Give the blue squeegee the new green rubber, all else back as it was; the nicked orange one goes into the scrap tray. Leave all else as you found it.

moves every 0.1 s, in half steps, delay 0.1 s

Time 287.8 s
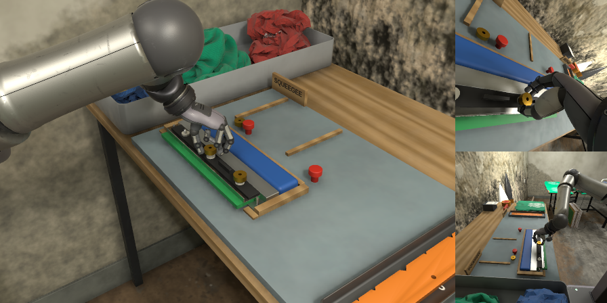C534 R489624442500600499600500496028t511518605i520558605m505558605r491537546e481542380

R513500501t502494499r500499504
R516502507t501498500i500502500r500499504
R519504515t500501501r500499504
R522504518500502500500r500499504
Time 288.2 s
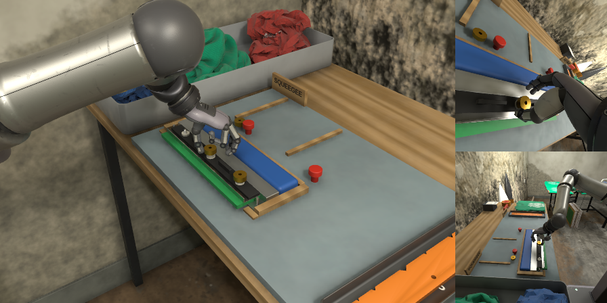C534 R491624442500600500600500496043t512509604i520565605m505565605r491535551e481542379

R526502514t501506501
R528500505t502509500
R530500495t502512500e504508487
R527502484t499515500
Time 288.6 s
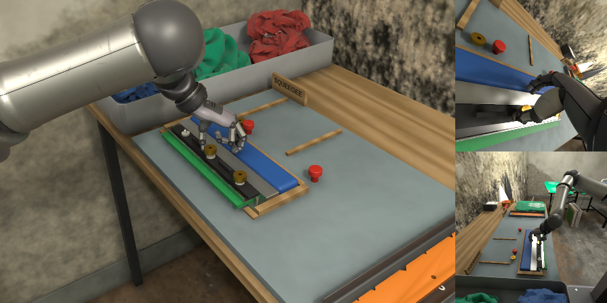C534 R494624445500600500600500495049t514503605i520565605m505565605r492534555e481543381

R521502475500502500500t496516499
R508500472t493512499
R494500472t492507499i500501501
R481500476t493501499
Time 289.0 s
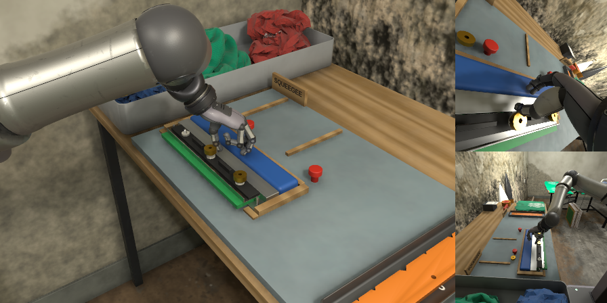C534 R499625442500600500600500494033t517520604i520565605m505565605r491534555e481543378

R471500484t495497500
R469498495t497494501
R468498505500502500500t498490501
R471498516t501488501
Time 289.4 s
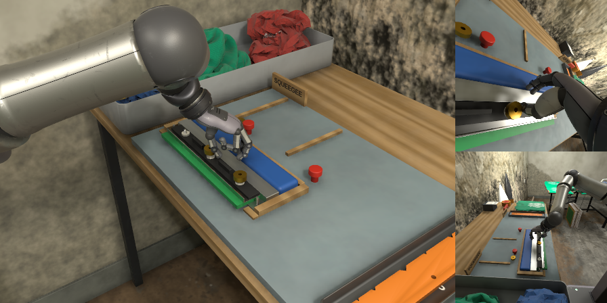C534 R496625439500600500600500494028t509525603i520566606m505565605r491534555e481543375

R477500525t503487501
R489500529t505488501
R502498530t509492501
R515498525t511497501
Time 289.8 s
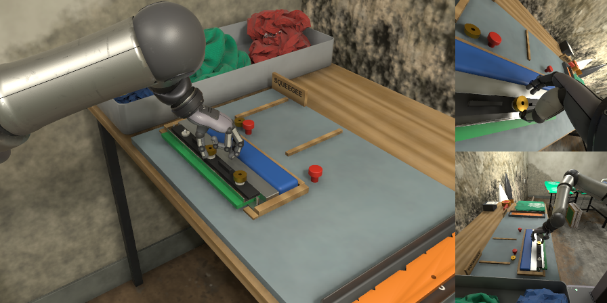C534 R492625441499600500600501493042t505511603i520566606m505565605r491534555e481543379

R523498519499502499500t510502501e502510510
R523498511t508506501e503510503
R518498504t505509501e503506497
R514498500501502499500t502511500
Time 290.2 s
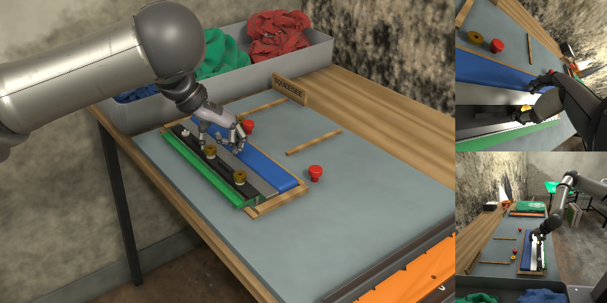C534 R495625444500600499600500493050t515503604i520566606m505565605r491534555e481544381

R513500495t499512500
R511500494t497511499
R510500493t495510499
R510498487t493508499
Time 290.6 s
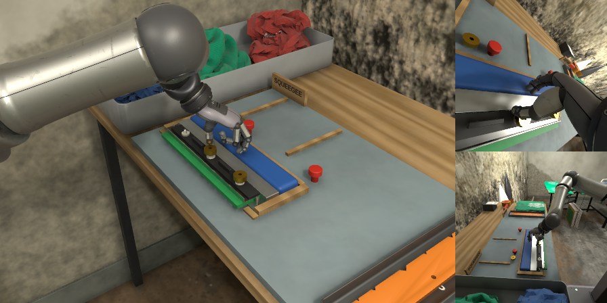C534 R497625444500600500600500492042t520511605i520566606m505565605r491534555e481544380

R509498481t492505500
R504498482t491502500
R501500487t492499500
Rt493496500
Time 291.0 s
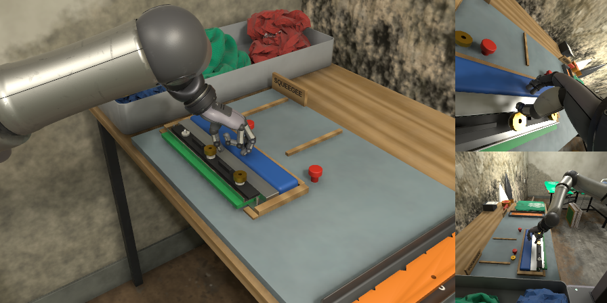C534 R499625442500600500600500492033t516520604i520566606m505565605r491534555e481544378

R497500497t494494500
Rt496493500
Rt498492501
R493500496t500491501
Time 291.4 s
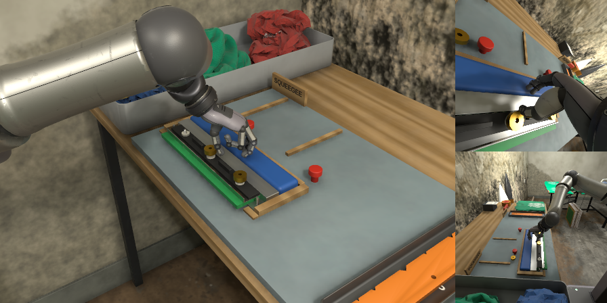C534 R499625441500600500600500492034t509519604i520566606m505565605r491534555e481544377

R488500489t500491501
R481500485500502500500t501490500
R473500485t501489500
R466500492t501488500
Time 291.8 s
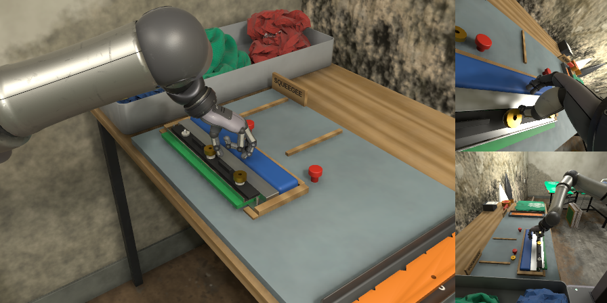C534 R498625440500600500600500491034t510519604i520566606m505565605r491534555e481543376

R462498502t502486500
R466498515t504486501
R474498525
R485498524500502500500t506495501
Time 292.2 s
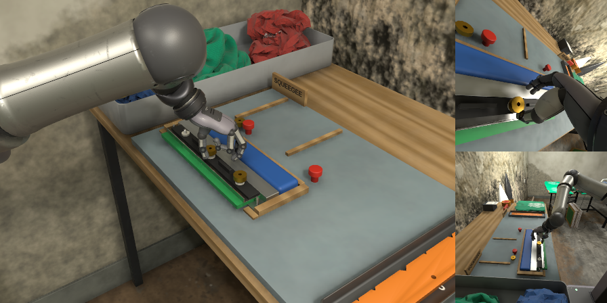C534 R493625439500600500600500491047t509506604i520566606m505565605r491534555e481543376

R495498520t505500500
R499498513t501507500
R502498510t499508500
R503498508t498508500
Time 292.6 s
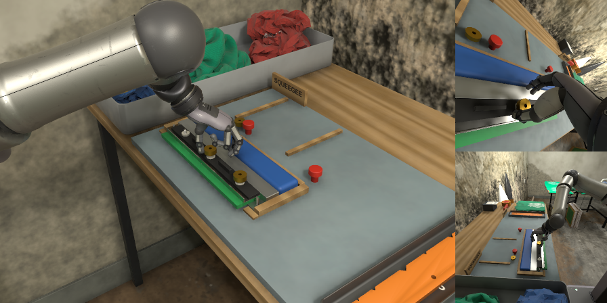C534 R492625442500600500600500490047t514506605i520566606m505565605r491534555e481543380

R504498510t499508500
R510500510t500509500
R519500509t501510499
R527498504499502499500t502511499
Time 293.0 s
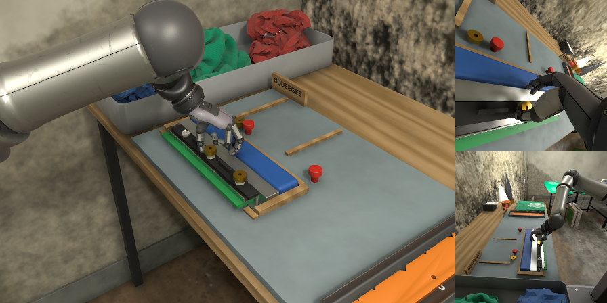C534 R493625444499600500600501490047t511506605i520566606m505565605r491534555e481543381

R531498496t501513499
R529500487t499514499e504506484
R522500477500502500500t496513499e505506474
R511500471t494509499
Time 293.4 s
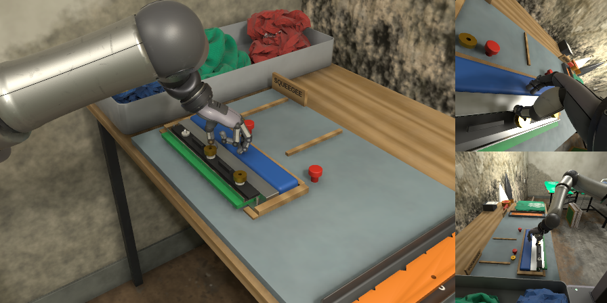C534 R497625444500600500599500489038t518515604i520566606m505565605r491534555e481543381

R498498470t493505499
R485498475t494500500
R477498484t496496500
R472498492499502499500t500492501
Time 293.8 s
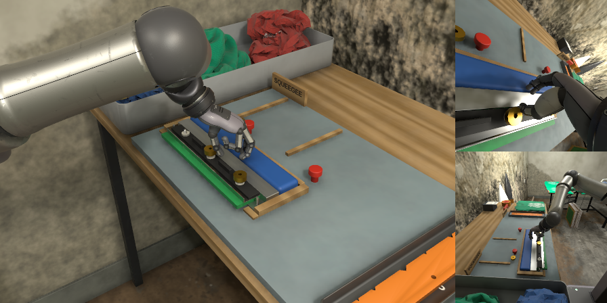C534 R497625439500600500599500489030t511523603i520566606m505565605r491534555e482544377

R469500504t502490501
R471500513500502500500t503488502
R474500525t504486502
R484498529t506487501
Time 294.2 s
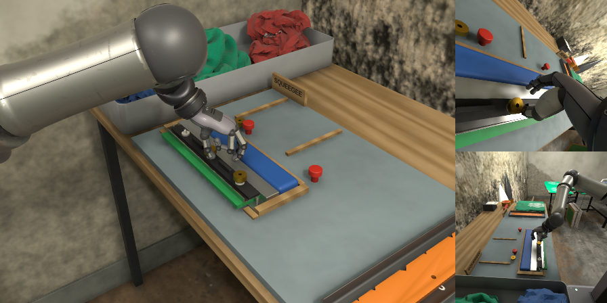C534 R494625439500600499599500488035t507518604i520566606m505565605r491534555e481543377

R496498533t509491501
R508498527500502500500t510496500
R512500517t508501500
R512500508t504504500
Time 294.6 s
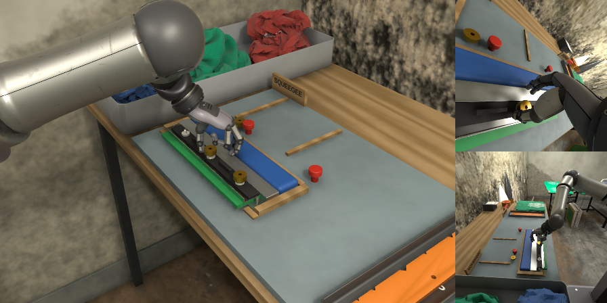C534 R493625443500600500599500488048t515505604i520566606m505565605r491534555e481543381

R510498504t502505500
R509498503t499506500
R509498503t498507500
R513498498t497508500
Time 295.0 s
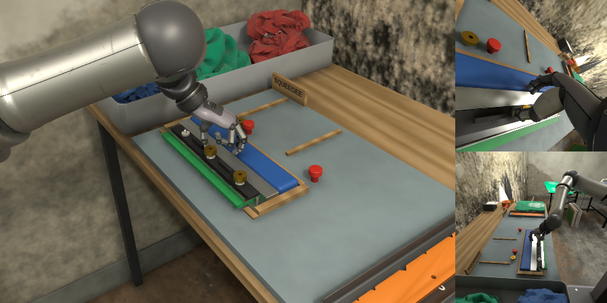C534 R494625444499600500599501487046t518507604i520566606m505565605r491534555e481543382

R520498494t496509500
R521498487499502499500t495509500e504506484
R518498478t494509500
R508500472t493507499
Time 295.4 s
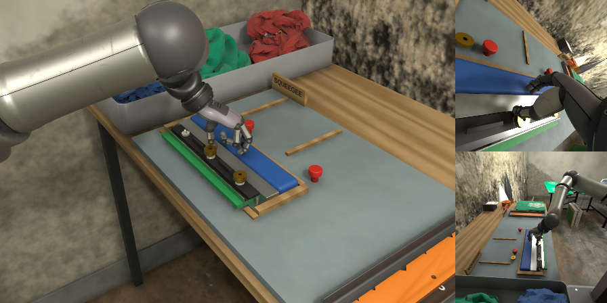C534 R497625444500600500599500487041t519512605i520566606m505565605r491534555e481544381

R496500469500500500500t491505499
R484500473500500500500t491501499
R474500481t492497500
R469500492t495494500
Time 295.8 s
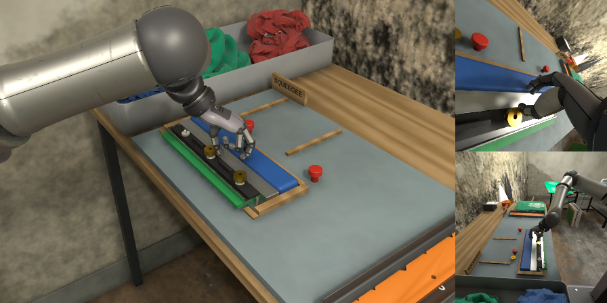C534 R498625439500600500599500486032t511521604i520566606m505565605r491534555e481544377

R468500502500502500500t498492501
R471498513t501491501
R476498522t503491501
R484498523t505491501
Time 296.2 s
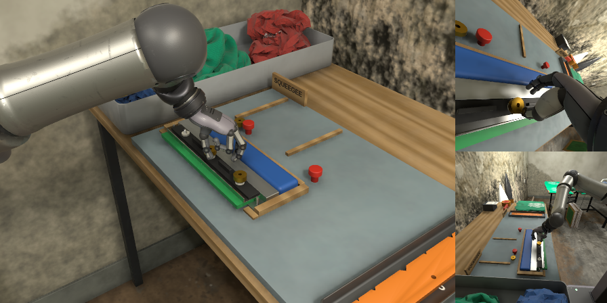C534 R493625439500600500599500485037t505517604i520566606m505565605r491534555e481543378

Rt508493501
Rt509496501
Rt509500500
R500500503t506503500
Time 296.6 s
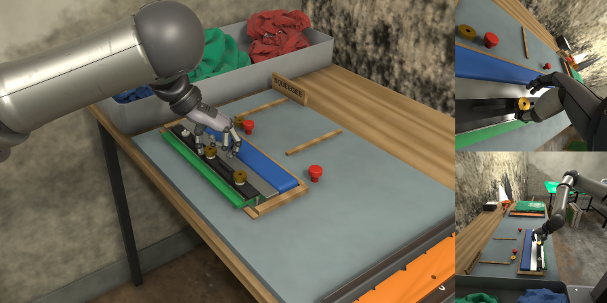C534 R492625441500600500599500485046t511507605i520566606m505565605r491534555e481543381

Rt505505500
R497498503t503506500
R490496502t501507500
R483494503500494500500t499502500i500499500
